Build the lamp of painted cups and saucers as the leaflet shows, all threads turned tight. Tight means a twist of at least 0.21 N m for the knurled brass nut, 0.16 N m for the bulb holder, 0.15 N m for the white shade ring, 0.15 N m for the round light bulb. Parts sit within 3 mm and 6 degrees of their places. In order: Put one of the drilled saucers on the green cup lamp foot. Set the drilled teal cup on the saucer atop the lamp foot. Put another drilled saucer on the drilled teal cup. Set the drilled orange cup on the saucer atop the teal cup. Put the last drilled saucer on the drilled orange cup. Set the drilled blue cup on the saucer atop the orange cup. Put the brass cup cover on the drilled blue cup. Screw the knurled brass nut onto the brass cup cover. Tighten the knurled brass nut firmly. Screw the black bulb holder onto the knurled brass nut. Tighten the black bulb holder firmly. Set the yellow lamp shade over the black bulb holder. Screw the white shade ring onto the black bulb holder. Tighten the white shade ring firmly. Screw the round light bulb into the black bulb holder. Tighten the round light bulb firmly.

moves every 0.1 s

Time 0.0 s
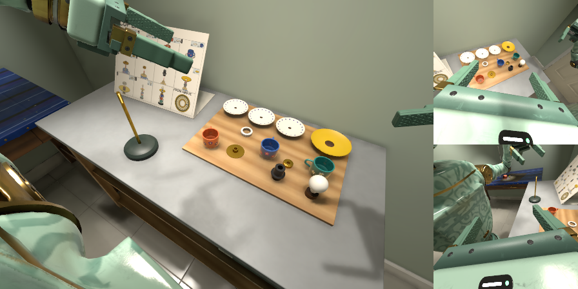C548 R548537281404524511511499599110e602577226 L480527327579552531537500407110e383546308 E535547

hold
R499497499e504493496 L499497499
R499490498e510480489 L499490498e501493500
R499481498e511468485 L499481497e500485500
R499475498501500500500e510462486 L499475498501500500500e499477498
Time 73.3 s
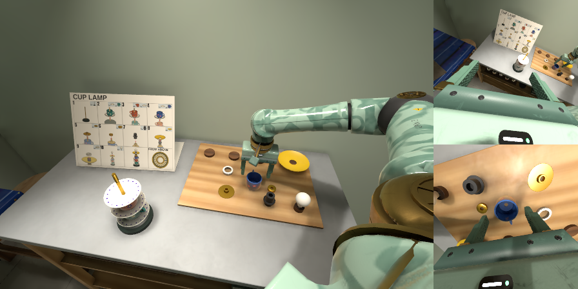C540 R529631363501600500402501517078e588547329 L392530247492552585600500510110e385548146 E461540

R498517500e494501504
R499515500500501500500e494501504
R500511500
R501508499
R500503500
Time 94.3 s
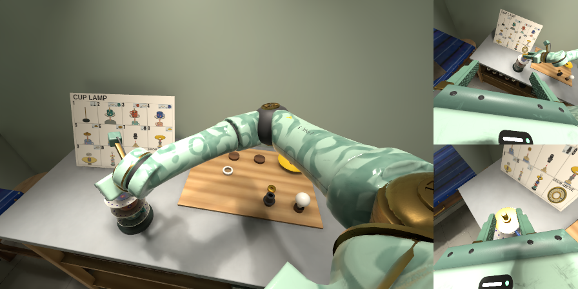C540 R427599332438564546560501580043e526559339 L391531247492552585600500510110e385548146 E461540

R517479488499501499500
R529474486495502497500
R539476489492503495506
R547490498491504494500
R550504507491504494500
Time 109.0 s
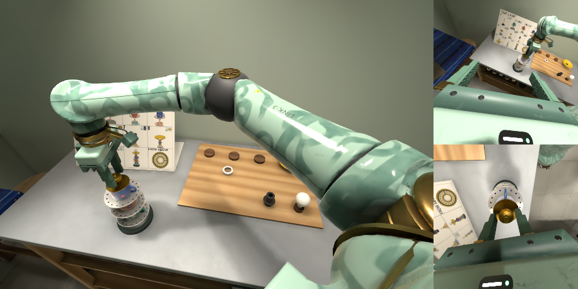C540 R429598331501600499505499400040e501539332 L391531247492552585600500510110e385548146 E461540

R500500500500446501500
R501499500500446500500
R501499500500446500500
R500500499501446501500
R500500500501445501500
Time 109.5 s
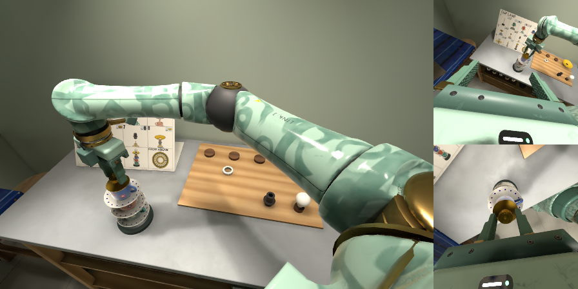C540 R429598331500600499593499463040e502545332 L391530247492552585600500510110e385548146 E461540

R501500500500445500500
R500500500500446500500
R500500500500446501500
R501500500501446501500
R501500500501446501500
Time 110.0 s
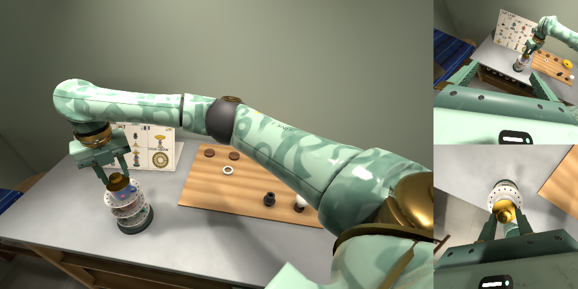C540 R429598331501600499578500562040e501551330 L391530247492552585600500510110e385548146 E461540

R500499500500446500500
R500500499500445500500
R500500499500445501500
R501500500500446501500
R501500500501450500500
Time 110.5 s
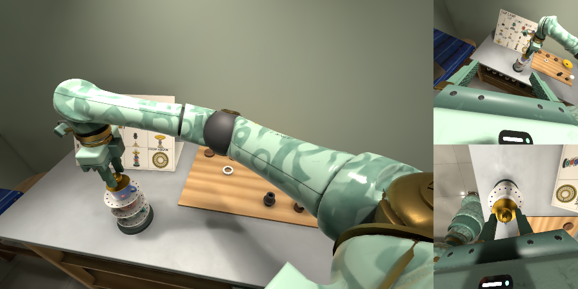C540 R429598331501600499495501600040e500557328 L392530247492552585600500510110e385548146 E461540

R500499500501469500500
R500499500500489500500
hold
R501500499500501500460
hold
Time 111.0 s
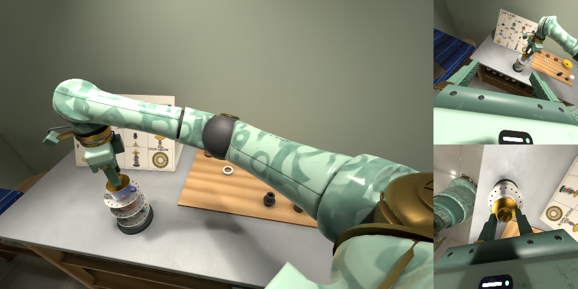C540 R429598331501600499458501591034e500558327 L391530247492552585600500510110e385548146 E461540

R500500500500500500500
hold
R500499501500504500500
R500499500500523500500
R500500500500544500500
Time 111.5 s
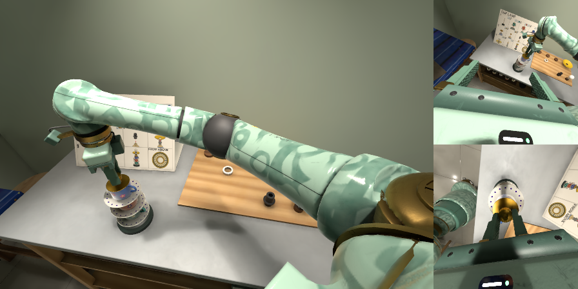C540 R429598331501600499472501596027e500558328 L391530247492552585600500510110e385548146 E461540

R500500501500554500500
R500500501500555500500
R500500502500555499500
R500500502500556499500
R500500502500556500500
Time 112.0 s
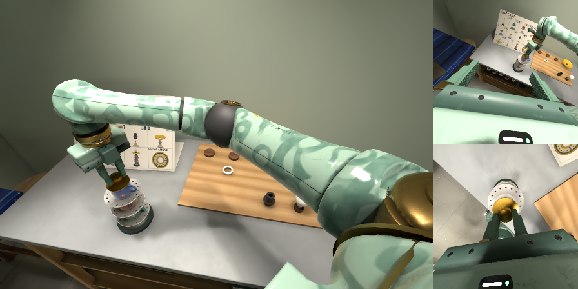C540 R429598331501600499568500573027e501552330 L391530247492552585600500510110e385548146 E461540

R500500502500555500500
R501500502500555499500
R501500503500556499500
R501500503500556499500
R502500503500556499500
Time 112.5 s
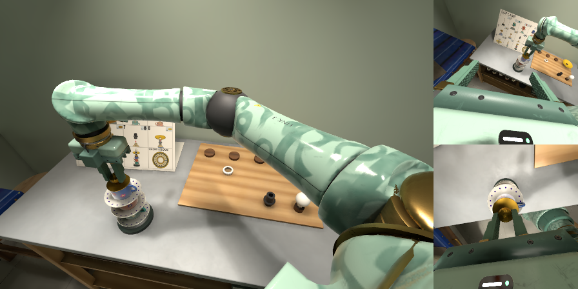C540 R429598331500600499598500478027e502546332 L391530247492552585600500510110e385548146 E461540

R502500503500555499500
R502500502500555498500
R502500502500556498500
R503500502499556498500
R503500501499555499500
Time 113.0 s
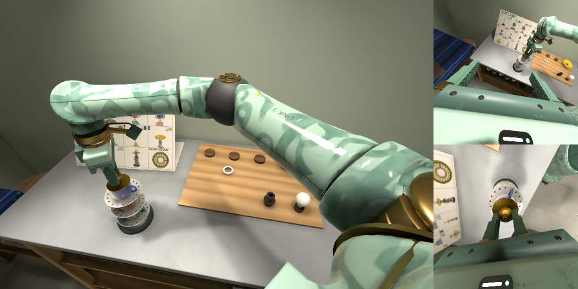C540 R429598331500600500530500404027e502539332 L392531247492552585600500510110e385548146 E461540

R503500501499555499500e499484499
R503500501499555499500
R503500500499556499500
R502500500499556499500
R502500499499555499500
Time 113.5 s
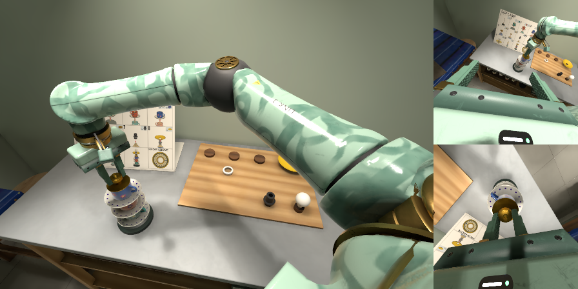C540 R428598331500600500432500427027e501532331 L391531247492552585600500510110e385548146 E461540

R503500499499555499500
R503500499499555499500
R502500498499555499500e496486495
R502500498499552499500
R501500498499532499500
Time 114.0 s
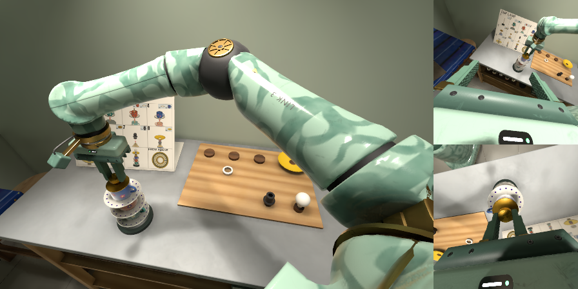C540 R429598331500600500402500520027e499525328 L391531247492552585600500510110e385548146 E461540

R501500498499511500513
hold
hold
hold
hold
hold
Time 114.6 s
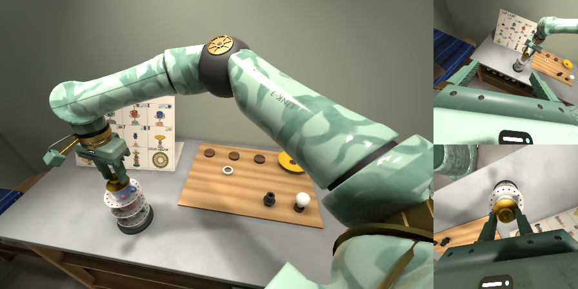C540 R429599331500600499404500529040e499524328 L391531247492552585600500510110e385548146 E461540

R500499500500477500500
R500499500500454500500
R501500500500446500500
R501499501501446501500e503510504
R500499500501446501500
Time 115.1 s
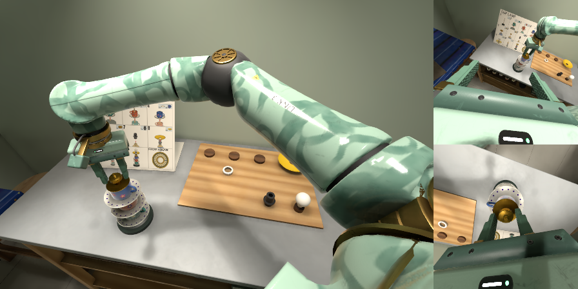C540 R429598331500600499411500455040e500530330 L391531247492552585600500510110e385548146 E461540

R500500499500445500500
R501500500500445500500
R501500501500446501500
R501500500500446501500
R500500500501446500500
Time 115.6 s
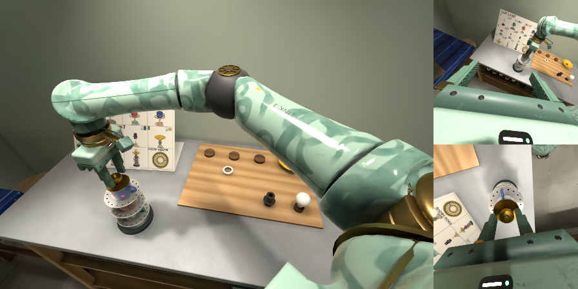C540 R429598331500600499494499400040e501537332 L391530247492552585600500510110e385548146 E461540

R500499500501446500500
R500499499500446501500
R501500500500446501500e500509500
R501500500501445500500
R500500499501445500500
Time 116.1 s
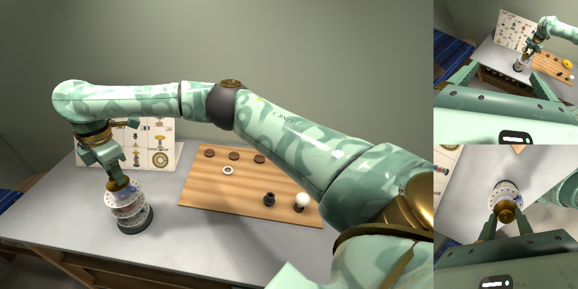C540 R429598331501600499577499437040e501543331 L391531247492552585600500510110e385548146 E461540

R500500499500446501500
R500500500500446501500
R501500501500446500500
R501500500501446500500
R500499500501445501500
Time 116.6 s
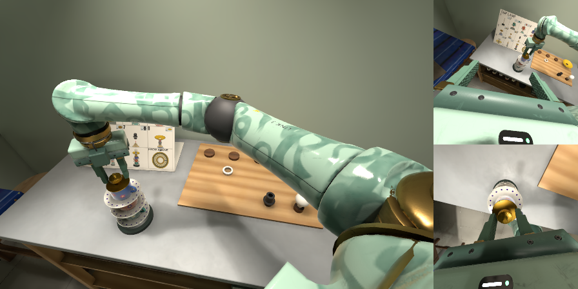C540 R429598331501600499590499545040e501550330 L391531247492552585600500510110e385548146 E461540

R500500499500445501500
R501500500500446500500
R501500500500446500500
R500500500500446501500
R500499500500446501500
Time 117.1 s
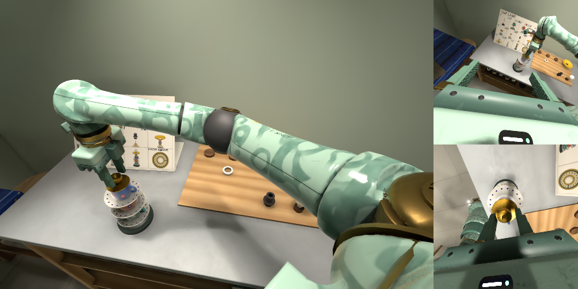C540 R429598331501600499516501599040e500556328 L391531247492552585600500510110e385548146 E461540

R501500500500449500500
R501500500500468500500
hold
hold
R500499499501500500460
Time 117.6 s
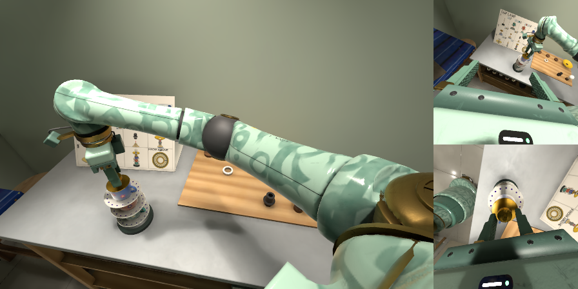C540 R429598331501600499458501591040e499559327 L391531247492552585600500510110e385548146 E461540

hold
hold
hold
R500500501500505500500
R500500501500524500500
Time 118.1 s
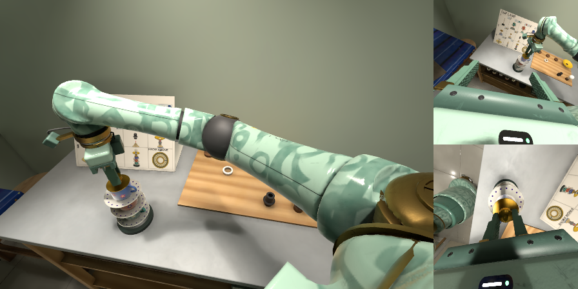C540 R429598331501600500460501592027e499559327 L391531247492552585600500510110e385548146 E461540

R500500501500544500500
R500500501500553500500
R500500501500555500500
R500500502500556500500
R500500502500556500500
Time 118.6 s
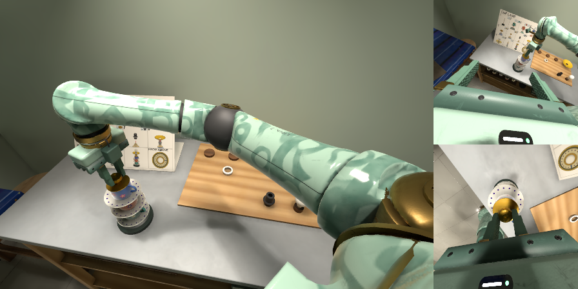C540 R429598331501600500542500591027e500553330 L391531247492552585600500510110e385548146 E461540

R500500502500555500500
R500500502500555499500
R500500502500556499500
R501500502500556500500
R501500502500555499500
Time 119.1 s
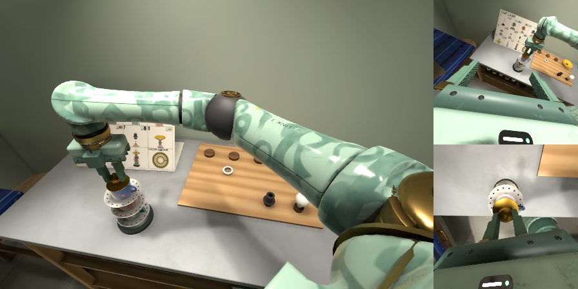C540 R429599331500600499600500499027e501547331 L391531247492552585600500510110e385548146 E461540

R501500502500555499500
R502500502500556499500
R502500502499556499500
R502500502499555499500
R502500502499555499500
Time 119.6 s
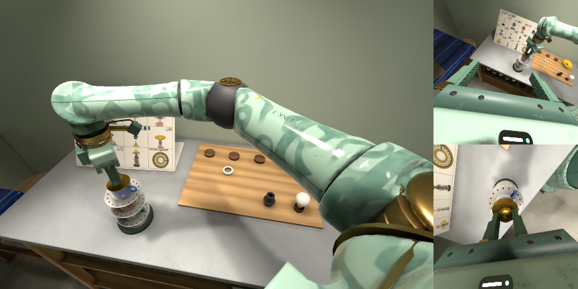C540 R428599331500600500558500418027e502541332 L391531247492552585600500510110e385548146 E461540

R502500501499556499500
R502500501499556498500e497484498
R502500501499555498500
R503500501499555499500
R502500500499555499500
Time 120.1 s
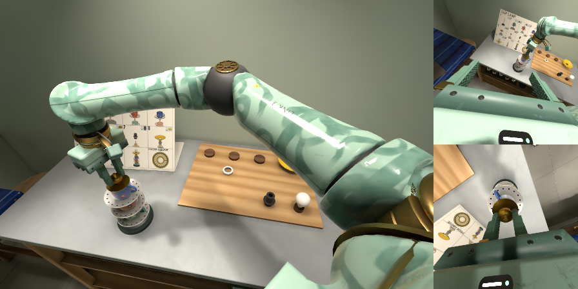C540 R428599331500600500449500414027e501534331 L391531247492552585600500510110e385548146 E461540

R502500500499555499500
R502500500499556499500
R502500499499555499500
R501500499499555499500e497485495
R501500499499551499500
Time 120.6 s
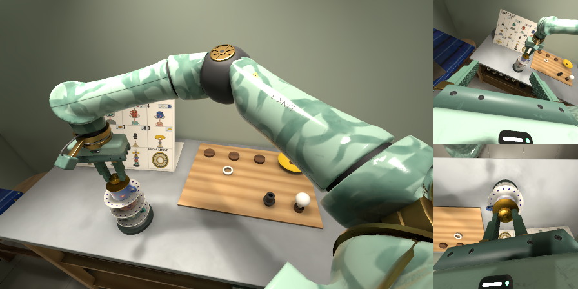C540 R429599331500600499400500502027e499527329 L391531247492552585600500510110e385548146 E461540

R501500499500531499500
R501500499500511499513
hold
hold
R500499500
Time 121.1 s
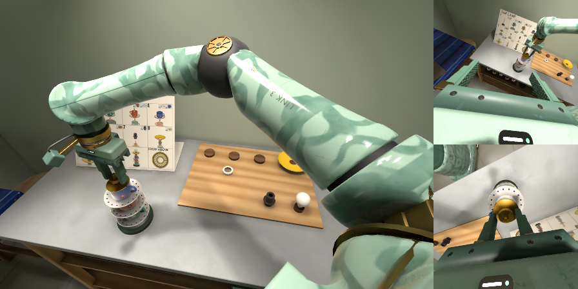C540 R429599331501600499405501530040e499524328 L391530247492552585600500510110e385548146 E461540

hold
hold
hold
R501499500500476501500
R501499500500453501500
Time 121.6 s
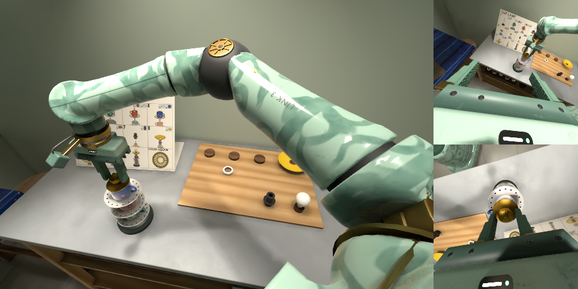C540 R429598331500600499401501515040e499526329 L391530247492552585600500510110e385548146 E461540

R501500500500446500500
R500500500500446500500
R500500500500446501500e502511503
R501500500501446501500
R501500499501446500500
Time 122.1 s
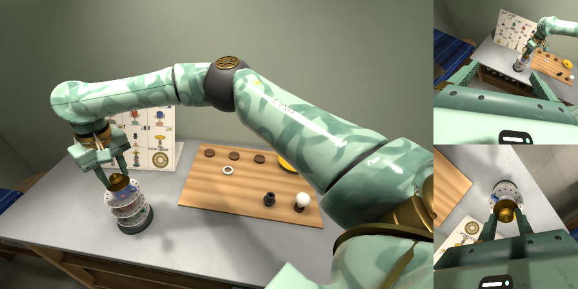C540 R429598331500600500445500416040e501533331 L391530247492552585600500510110e385548146 E461540

R501499500500445500500
R500500500500445500500
R500500500500446501500
R500500500500446501500
R501500500501446501500
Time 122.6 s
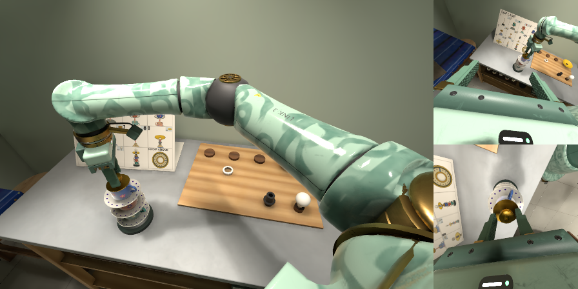C540 R429598331501600499536499407040e501540332 L391530247492552585600500510110e385548146 E461540

R501500499501446500500
R500499499500446500500
R500499500500445501500e498509499
R500500500500445501500
R501500500501446501500
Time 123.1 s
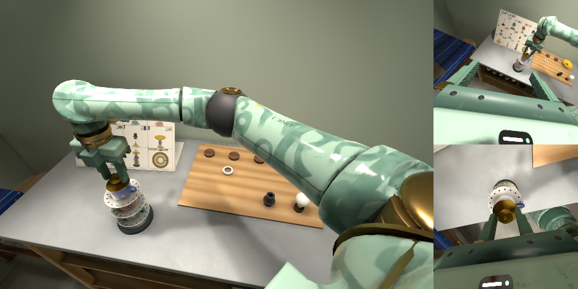C540 R429598331501600499600499495040e501546331 L391531247492552585600500510110e385548146 E461540

R501500500501446500500
R500500500500446500500
R500500499500446501500
R501500500500446501500
R501499501501445500500
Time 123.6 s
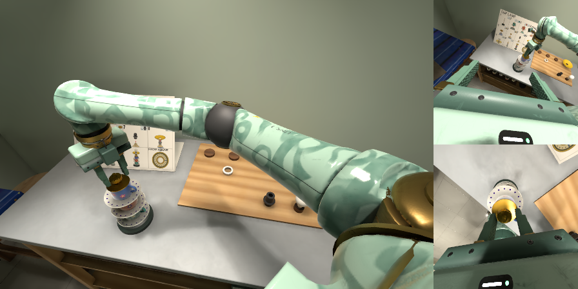C540 R429599331501600499564500577040e501553330 L391531247492552585600500510110e385548146 E461540

R500499500501445500500
R500500499500446501500
R500500500500446501500
R501500500500449500500
R501500500500469500500
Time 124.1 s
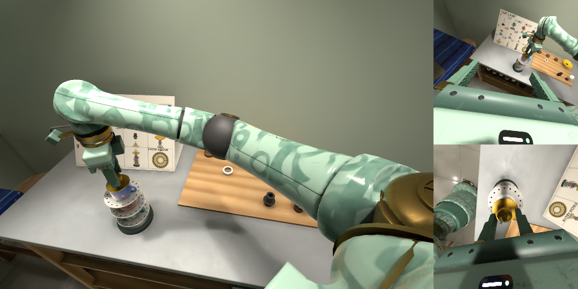C540 R429598331501600499467501594040e500558327 L391531247492552585600500510110e385548146 E461540

R500500499500490500500
hold
R500499500500500500460
hold
hold
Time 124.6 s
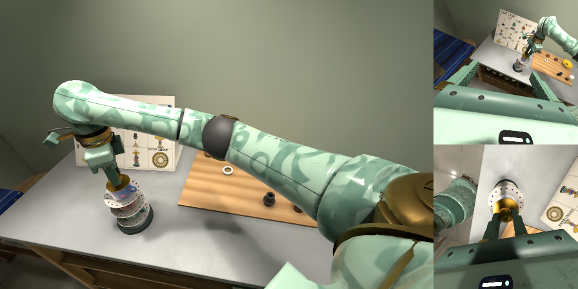C540 R429599331501600499458501591027e499559327 L391531247492552585600500510110e385548146 E461540

hold
R501499501500504500500
R501500501500524500500
R500500501500544500500
R500500501500553500500
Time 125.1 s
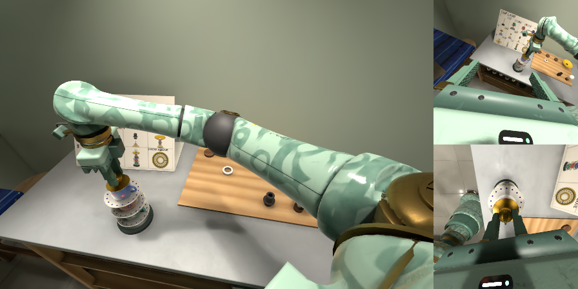C540 R429599331500600499501501600027e500557328 L391531247492552585600500510110e385548146 E461540

R500500501500556499500
R500500502500556499500
R501500502500555500500
R501500502500555500500
R501500502500556499500
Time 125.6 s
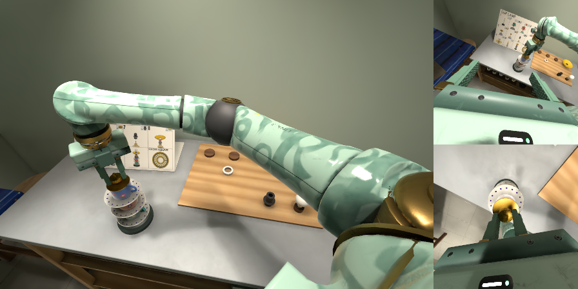C540 R429599331500600499581500558027e501551331 L391531247492552585600500510110e385548146 E461540

R501500502500556499500
R501500502500556499500
R501500502500556499500
R502500503500555499500
R502500502500555499500
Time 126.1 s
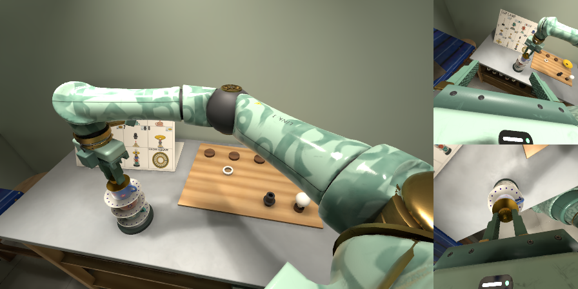C540 R429599331499600499586500449027e502545332 L391531247492552585600500510110e385548146 E461540

R502500502500556498500
R502500502499556498500
R502500502499555499500
R503500501499555499500
R503500501499556499500e500484500
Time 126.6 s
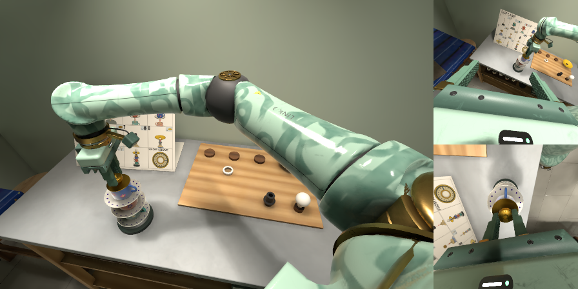C540 R429599331500600500499500400027e502539332 L391531247492552585600500510110e385548146 E461540

R502500501499556499500
R502500500499555499500
R503500500499555499500
R503500500499555499500
R502500499499556499500
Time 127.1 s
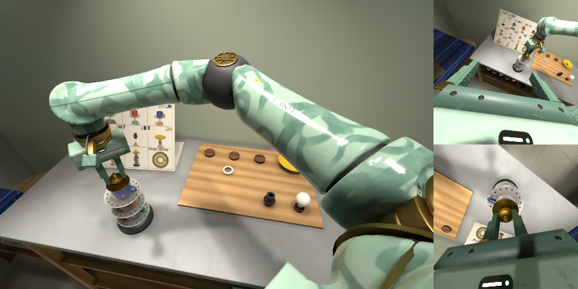C540 R429599331500600500419500442027e501531330 L392530247492552585600500510110e385548146 E461540

R502500499499556499500
R502500499499555499500
R502500499499551499500e498486495
R501500499499532500500
R501500499499511500513
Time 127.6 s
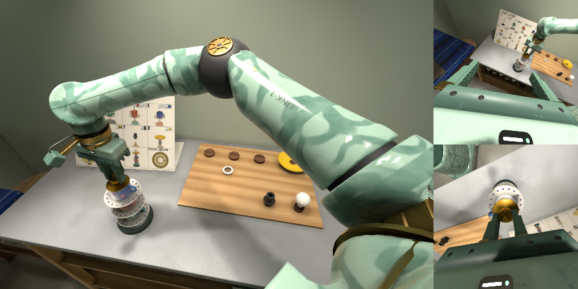C540 R429599331500600500404500529027e499525329 L391530247492552585600500510110e385548146 E461540

hold
hold
hold
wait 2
R500499500500478500500
R500499500500457500500
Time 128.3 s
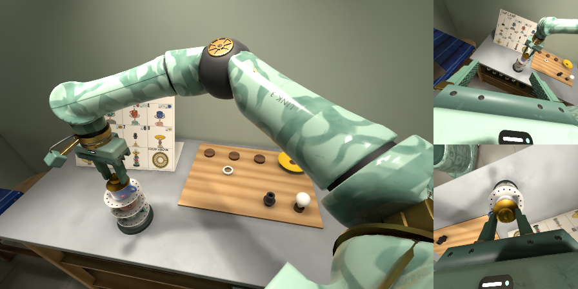C540 R429599331501600499401501516040e499526329 L392530247492552585600500510110e385548146 E461540

R501499500500450500500
R501500500500450501500
R500500500501450501500e502510503
R500499500501449500500
R500499499500449500500
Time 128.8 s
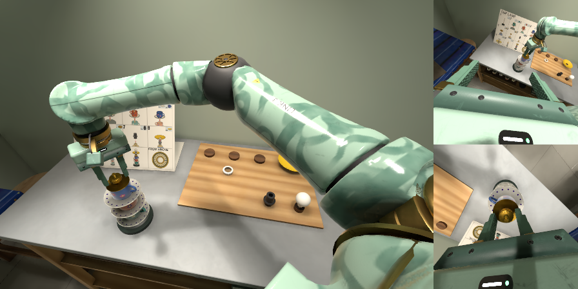C540 R429598331501600500431500428040e501532331 L392530247492552585600500510110e385548146 E461540

R500500500500450501500
R501500500500450501500
R501500500501450500500
R500500500501450500500
R500500499500449500500
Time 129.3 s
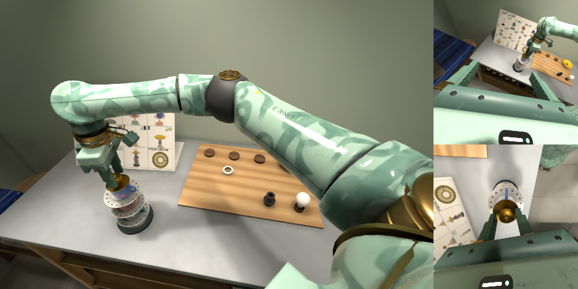C540 R429598331501600499520499402040e501539331 L392530247492552585600500510110e385547146 E461540

R501500500500449500500e499508499
R501499500500450501500
R500499499500450501500
R500500500501450500500
R500500500501450500500
